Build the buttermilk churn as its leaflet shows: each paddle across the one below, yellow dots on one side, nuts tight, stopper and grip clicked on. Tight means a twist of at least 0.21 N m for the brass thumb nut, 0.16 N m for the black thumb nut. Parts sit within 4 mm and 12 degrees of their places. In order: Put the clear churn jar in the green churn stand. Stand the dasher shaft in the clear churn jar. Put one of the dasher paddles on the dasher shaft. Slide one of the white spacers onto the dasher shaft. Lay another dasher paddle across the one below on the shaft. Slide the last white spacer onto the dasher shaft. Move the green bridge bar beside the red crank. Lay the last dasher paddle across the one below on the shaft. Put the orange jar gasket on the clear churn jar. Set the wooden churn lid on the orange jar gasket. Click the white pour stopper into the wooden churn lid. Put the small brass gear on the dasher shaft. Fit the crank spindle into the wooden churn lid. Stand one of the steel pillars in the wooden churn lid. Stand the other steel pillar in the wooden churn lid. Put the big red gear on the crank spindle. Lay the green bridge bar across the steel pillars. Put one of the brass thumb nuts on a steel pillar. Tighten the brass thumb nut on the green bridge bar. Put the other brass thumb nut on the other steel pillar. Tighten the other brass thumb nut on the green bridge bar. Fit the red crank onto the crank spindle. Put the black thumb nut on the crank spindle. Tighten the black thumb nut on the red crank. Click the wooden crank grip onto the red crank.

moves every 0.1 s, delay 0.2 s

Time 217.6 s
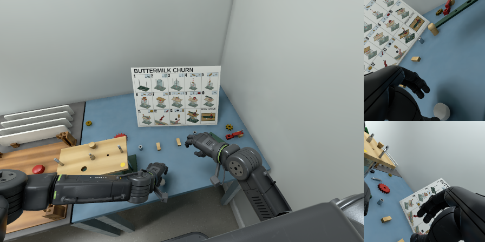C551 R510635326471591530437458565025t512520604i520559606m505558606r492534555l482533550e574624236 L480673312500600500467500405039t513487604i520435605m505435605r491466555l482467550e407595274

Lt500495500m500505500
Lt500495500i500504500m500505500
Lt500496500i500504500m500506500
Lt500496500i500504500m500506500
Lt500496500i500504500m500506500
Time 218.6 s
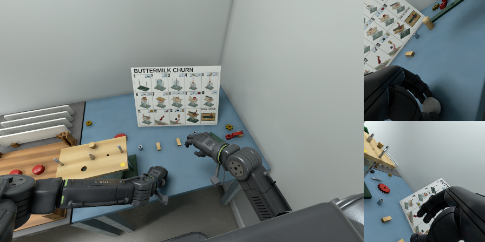C551 R510635326471591530437458565025t512520604i520559606m505558606r492534555l482533550e574624236 L480679312500600500467500405022t513480605i520446605m505446606r491466555l482467550e409596273

L500499499t501488498i499501499m500506499r500500498l500500498
L500495499t501491498i499500499m500504499
L500489499i500502499r500500498
L500480499t500493498i500504499m499505498r500500498l501500498
L500475499t500492498r500500498
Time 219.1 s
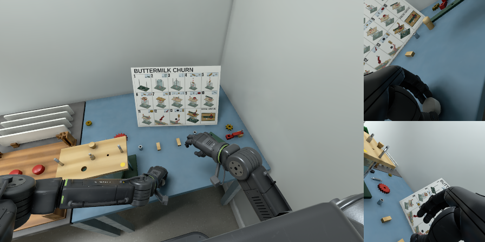C551 R510635326471591530437458565025t512520604i520559606m505558606r492534555l482533550e574624236 L480678312500600500467500405020t513478605i520446605m506446606r491466554l482467549e409596273

L500480499r500500498l501500498
L500489499m500505498r500500498l500500498
Lr500500498
Lr500499498
Ll500499499
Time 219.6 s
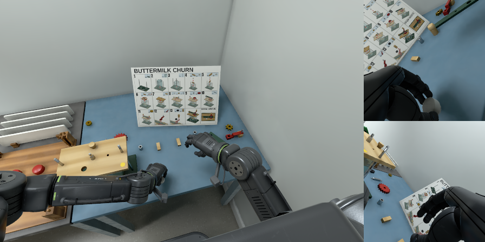C551 R510635326471591530437458565025t512520604i520559606m505558606r492534555l482533550e574624236 L480671312500600500467500405020t513479604i520446605m505447605r492466551l482467546e406593274

hold
L495488499500499500500
L486467499500496500500e483479500
L478447498500494500500e473468498
L473437498500493500500e469461496
L472434497500493500500t500491498i499504499m500506498r500499499l500499499e469460493
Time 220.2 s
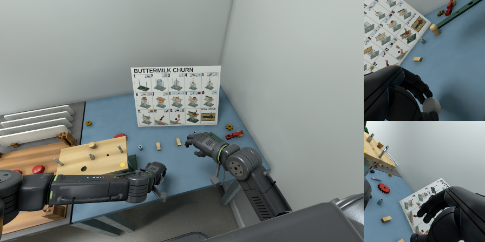C551 R510635326471591530437458565025t512520604i520559606m505558606r492534555l482533550e574624236 L477665312500600500470500405020t513479604i520446605m505447605r492465549l482466545e401588274

L472434498500493500500t500489498e471459491
L471434498499492501500r500499498
L469435498499492501500l500499499
L462441497499490501500
L453451497499487500500e470465466
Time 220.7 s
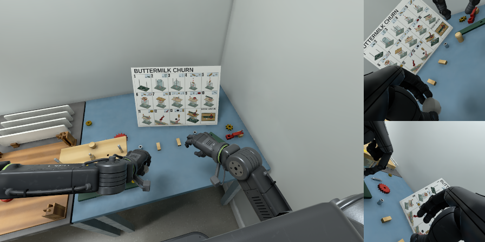C551 R510635326471591530437458565025t512520604i520559606m505558606r492534555l482533550e574624236 L466638312501600500480500402019t513478605i520446605m505447605r492464548l482465544e389571269

L442465497499484500500e470472456
L435480497499482500500e472478450
L430491497499481501500e475485446
L429497497499481501500e480488447
L433502497499482501500
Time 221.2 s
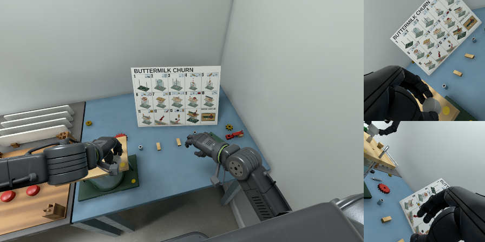C551 R510635326471591530437458565025t512520604i520559606m505558606r492534555l482533550e574624236 L447622311501600500497500400019t513478605i520446605m505447606r492464547l481465543e379561256

L442507497500484500500
L457514497500488500500t499489497m500507497
L475522498
L490522499500497501500
L498515500t500493498i499503499m499506498
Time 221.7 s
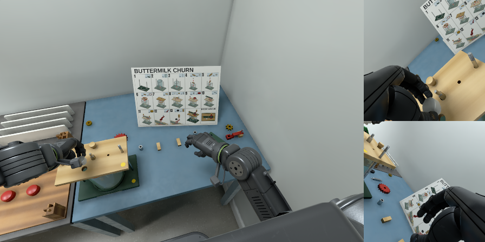C551 R510635326471591530437458565025t512520604i520559606m505558606r492534555l482533550e574624236 L420624311501600499522499402019t513478605i520446605m505447605r492464547l481465543e373558237

L501507499
Lr500500501
Li500502500m500505498
hold
hold
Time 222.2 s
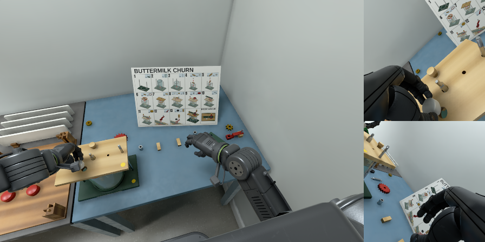C551 R510635326471591530437458565025t512520604i520559606m505558606r492534555l482533550e574624236 L417630310501600499524499403020t512479604i520447605m505447605r492464547l481465543e373560237

hold
L501499500
L502499500
hold
hold
L501499499
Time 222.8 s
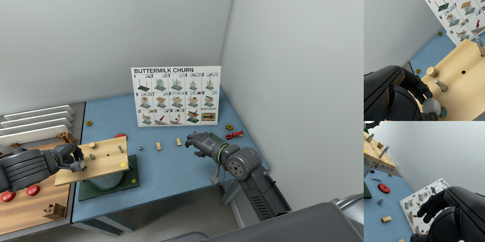C551 R510635326471591530437458565025t512520604i520559606m505558606r492534555l482533550e574624236 L418630311500600499524499403020t512479604i520447605m505447605r492464548l481465543e373560237

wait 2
L500505499
L500511499501500499500
L500513499
L501510499
L501508499
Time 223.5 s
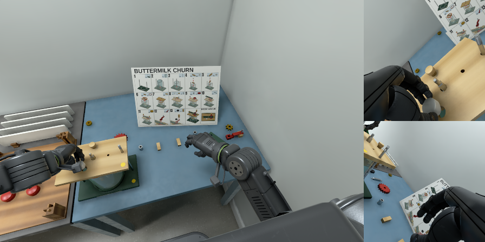C551 R510635326471591530437458565025t512520604i520559606m505558606r492534555l482533550e574624236 L417632311501600499524499403020t512479604i520447605m505447605r492464548l481465543e373561237

L501507499
L501505499t501492499i499503499l501501501
hold
hold
hold
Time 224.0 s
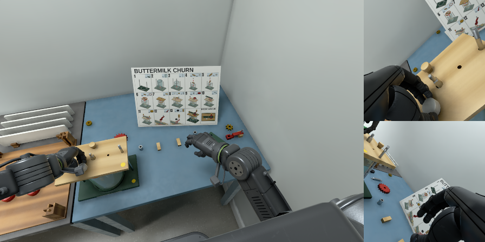C551 R510635326471591530437458565025t512520604i520559606m505558606r492534555l482533550e574624236 L417635311501600500524499403020t512479605i520447605m505447605r492464548l482465544e373563238

L500502499498500498500t501490498m500506498
L500504500497500496500t501484496i499506498m500509496
L500505500497500496500t501482495i499507498l500499499
L501505500t501481495i499508498m500510496r500500499
L501504499
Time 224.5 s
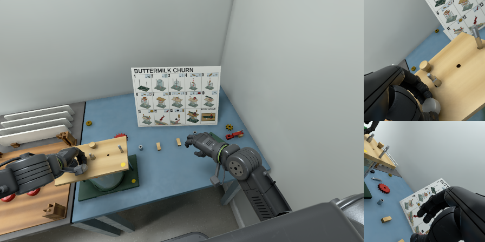C551 R510635326471591530437458565025t512520604i520559606m505558606r492534555l482533550e574624236 L417636311505600497524496403019t513479605i520447605m505447605r492464548l482465544e373563238

Lt501480494m499511495
Lt502478493i499508497m499512495
Lt502475492i499509497
Lt502474491m499513495
hold
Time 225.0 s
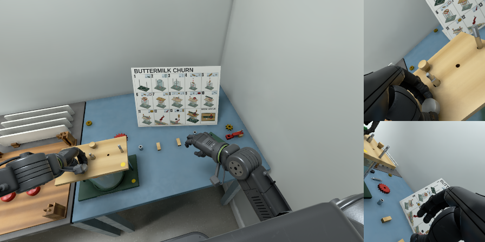C551 R510635326471591530437458565025t512520604i520559606m505558606r492534555l482533550e574624236 L417637311505600497524496403018t513479605i520448605m505448605r492464547l482465543e373563238

L500502499i498509497
L500500499
L500498499
L500496499
L500495499
Lt501481495i499506498m500509496
hold
L501498499t501480494i499507497m500510495
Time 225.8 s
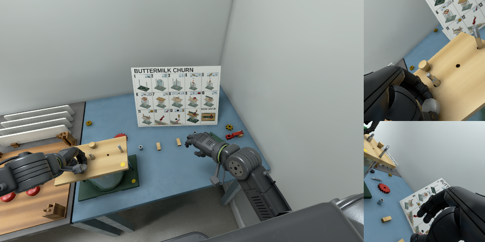C551 R510635326471591530437458565025t512520604i520559606m505558606r492534555l482533550e574624236 L417636311505600497524495403018t513478605i520448605m504448605r492464547l482465543e373562237

Lt501478493i499509497m500511495
Lt502476492i499510497m500513494
Lt501478493i499509497m500512495
L501500499t501476492i498510497m500513494
L501501499t501484495i499506498m500508496
Lt500495499i499502500m500503499
Lt500501500i500499500m500499500
Lt500501500i500499500
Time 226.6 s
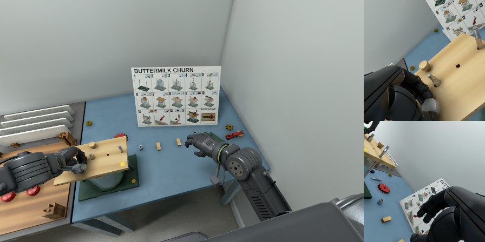C551 R510635326471591530437458565025t512520604i520559606m505558606r492534555l482533550e574624236 L417636311505600497524495403018t513479605i520448605m504448605r492464547l482465543e373562238

Lt500501500i500498500m500498500
Lt500501500i500497500m500498500
Lt500504500i500494500m500494500r500501501l500501501
Lt500506499i500492500m500491500r500501504l500500502
Lt500504499r500501503l500501503
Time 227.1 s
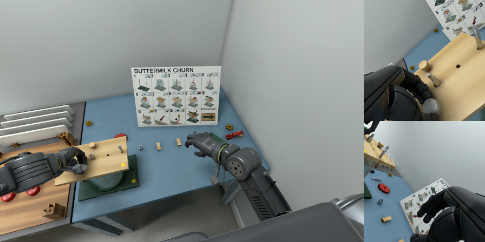C551 R510635326471591530437458565025t512520604i520559606m505558606r492534555l482533550e574624236 L417636311505600497524495403023t513481605i520445605m505445605r492464547l482465543e373562238

Lt500501500m501496500r500501506
Lt500499500l501502504
hold
Lr500500502l500501503
R508505507498503499500t500495500i500505499m500506499 L501491499
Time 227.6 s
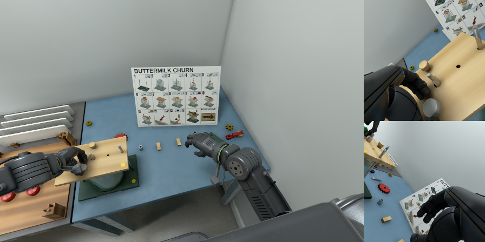C551 R510635326471591530437458565025t512520604i520559606m505558606r492534555l482533550e574624236 L417636311505600497524495403036t513485605i520437605m505437605r492466553l482466546e373562238

R521514522495509498500t500489500i500511499m500512499 L500475499l500500501e498487496
R533522536493515497500t500489501i500511500m500511500 L492460502
R540527544491518497500t500492500 L478453507
R542529547491519497500 L463453512
R542529547491519496500 L451455516
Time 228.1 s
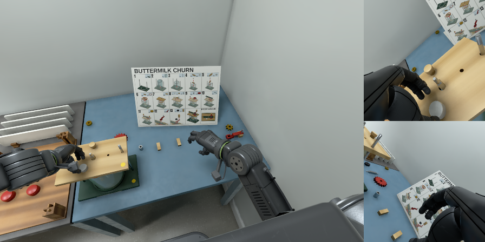C551 R516639332474592528441462571043t512512604i520567605m505568605r492534555l482533550e573624239 L417630311505600497524496403035t513485605i520437605m505437605r492466555l482467549e373559236

R541529547491519496500 L446457517
R542529547491519496500 L444459517
R542529547490520496500 L449462516
R543529548490520496500 L457468514
R542529548491520495500 L470476510
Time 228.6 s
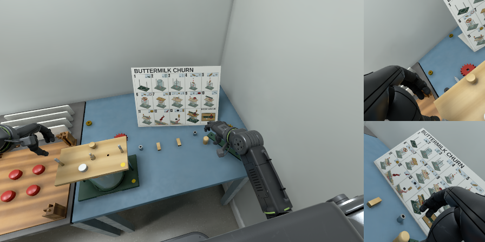C551 R533651351485597521461475589049t512508604i520570606m505570605r492534555l482533550e569626251 L398611317506600497524495403035t513485605i520437605m506437605r492466555l482467550e371553228

R542529547491519495500
R542528547491519495500
R542528546491519496500 L500498499
R539526542492517496500
R533522536493515497500
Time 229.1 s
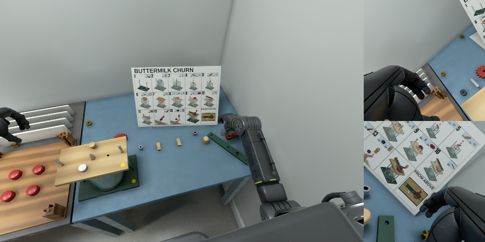C551 R551664371495599509487490599049t512508604i520570606m505570605r492534555l482533550e565625270 L385602321506600497524495403035t513485605i520437605m506437605r492466555l482467550e371551226

R523515525495511497500
R513507514
hold
hold
hold
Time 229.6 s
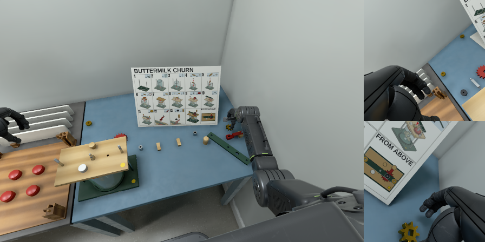C552 R563673384499600500506500600049t512508604i520570606m505570605r492534555l482533550e562618287 L385602321506600497524495403035t513485605i520437605m506437605r492466555l482467550e371551226

hold
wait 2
R501500499
R501500500
hold
hold
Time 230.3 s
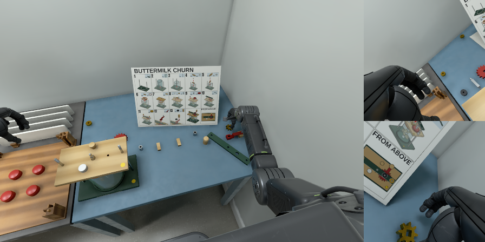C551 R564673385500600500506500600049t512508604i520570606m505570605r492534555l482533550e562618287 L385602321506600497524496403035t513485605i520437605m506437605r492466555l482467550e371551226

R501500499
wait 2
R501510498
R501520497
R501527496
R501525497t500504501i500498500m500497500
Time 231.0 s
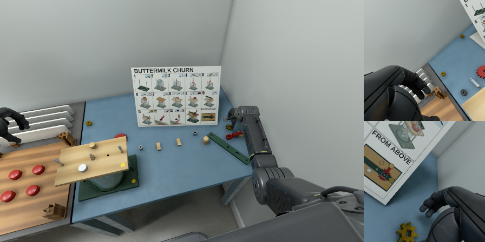C551 R564673385500600500506500600049t512508604i520570606m505570605r492534555l482533550e562618288 L385602321506600497524496403035t513485605i520437605m506437605r492466555l482467550e371551226

R501517498500501500500t500506501i500495500m500495500
Rt500506500m500495500
Ri500495500m500495500
Rt500504500i500495500m500495500
Rt500504500i500494500m500495500
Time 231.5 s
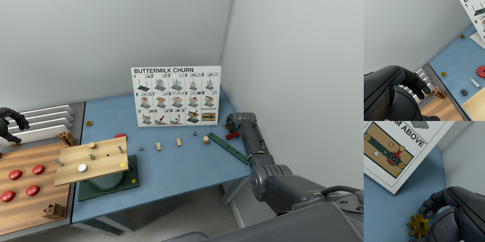C551 R564682384500600500507500600040t512513605i520566606m505566605r492534555l482533550e561617289 L385602321506600497524496403035t513485605i520437605m506437605r492466555l482467550e371551226

R501500499500499500500t500504500i500494500m500494500
Rt500505500i500494500m500495500
Rt500501500i499498500m500499500
Rt501506499i499497499m500498499
Rt501511497i499495498m500496498r500500497l500500498
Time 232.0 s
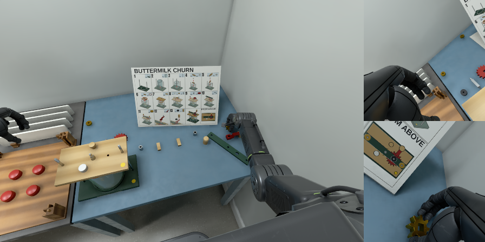C551 R564682384500600500507500600031t512516605i521560606m505560606r492534555l482533550e561617289 L385602321506600497524496403035t513485605i520437605m506437605r492466555l482467550e371551226

Rt501514497i499494498m500494498l501500498
hold
Ri499493499r500500498l501501498
Rr500500498
R500495500r500500498l500500498
